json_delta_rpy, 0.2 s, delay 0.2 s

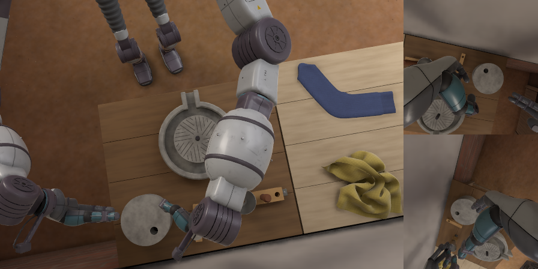R 777 -278 999, 45 82 -37, -6 -38 -92, 119, tips 21 -14 152, 30 130 154, 6 130 154. L 828 -122 985, -58 -53 -62, -62 -21 76, 24, tips 24 -27 133, 25 -89 135, 9 -54 93. Camera 784 -5 1881, -13 5 -99, 38 93 0

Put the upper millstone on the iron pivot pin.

{"left": {"position": {"x": 10.2, "y": -7.3, "z": 4.5}, "rotation": {"roll": -2.2, "pitch": 4.6, "yaw": 5.7}}}
